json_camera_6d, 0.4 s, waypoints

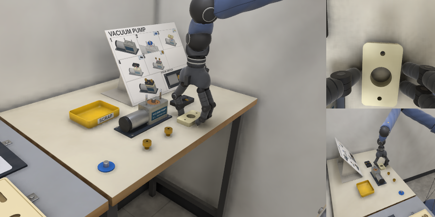R 98 21 969, -5 91 42, 77 30 -56, 60, tips 0 -41 176, 15 41 178, -15 41 178. Base. Camera 444, 5 -91 -42
{"arm": {"position": [0.098, 0.021, 0.969], "rotation": [0.638, -0.298, 0.710, 0.769, 0.303, -0.563], "gripper": 0.060, "thumb": [0.000, -0.041, 0.176], "index": [0.015, 0.041, 0.178], "middle": [-0.015, 0.041, 0.178]}, "base": [0.000, 0.000, 0.000]}

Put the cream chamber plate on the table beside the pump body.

{"arm": {"position": [0.094, -0.016, 0.951], "rotation": [0.639, -0.301, 0.708, 0.768, 0.308, -0.561], "gripper": 0.062, "thumb": [0.000, -0.042, 0.176], "index": [0.015, 0.043, 0.179], "middle": [-0.015, 0.043, 0.178]}, "base": [0.000, 0.001, 0.000]}
